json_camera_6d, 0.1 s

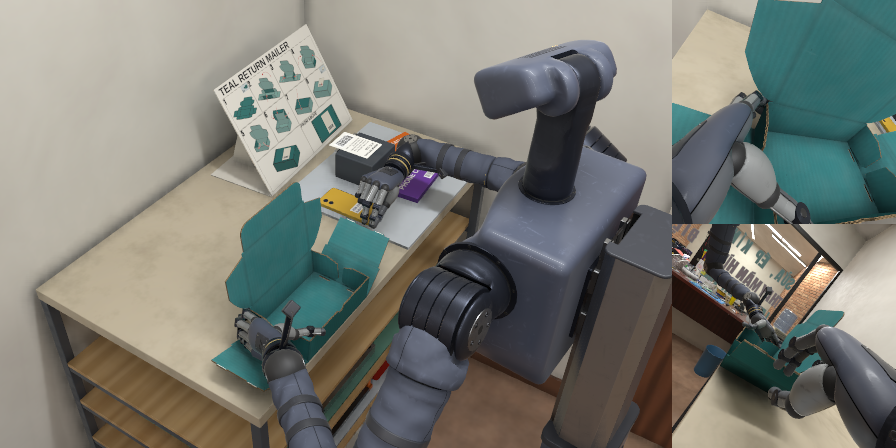R 81 -7 1688, -37 93 -1, -37 -16 -92, 22, tips 15 28 124, 24 65 125, 6 66 125, -10 40 66, -22 39 60. L -99 194 1507, 41 -10 91, 90 21 -38, 96, tips 20 37 105, 21 -129 107, 4 -130 108, -12 -131 104, -31 -126 83. Base. Camera 1980, 0 -77 -64
{"right": {"position": [0.081, -0.007, 1.688], "rotation": [0.851, 0.340, -0.401, -0.368, -0.158, -0.916], "gripper": 0.022, "thumb": [0.015, 0.028, 0.124], "index": [0.024, 0.065, 0.125], "middle": [0.006, 0.066, 0.125], "ring": [-0.010, 0.040, 0.066], "little": [-0.022, 0.039, 0.060]}, "left": {"position": [-0.099, 0.194, 1.507], "rotation": [0.154, -0.972, -0.180, 0.901, 0.213, -0.378], "gripper": 0.096, "thumb": [0.020, 0.037, 0.105], "index": [0.021, -0.129, 0.107], "middle": [0.004, -0.130, 0.108], "ring": [-0.012, -0.131, 0.104], "little": [-0.031, -0.126, 0.083]}, "base": [0.000, 0.000, 0.000]}

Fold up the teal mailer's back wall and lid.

{"right": {"position": [0.079, 0.007, 1.695], "rotation": [0.855, 0.334, -0.396, -0.357, -0.175, -0.918], "gripper": 0.022, "thumb": [0.015, 0.028, 0.124], "index": [0.024, 0.066, 0.125], "middle": [0.006, 0.065, 0.125], "ring": [-0.010, 0.040, 0.066], "little": [-0.021, 0.039, 0.060]}, "left": {"position": [-0.101, 0.203, 1.514], "rotation": [0.183, -0.966, -0.185, 0.903, 0.239, -0.357], "gripper": 0.096, "thumb": [0.001, 0.032, 0.107], "index": [0.022, -0.127, 0.109], "middle": [0.004, -0.131, 0.108], "ring": [-0.012, -0.131, 0.104], "little": [-0.031, -0.126, 0.082]}, "base": [0.000, 0.000, 0.000]}
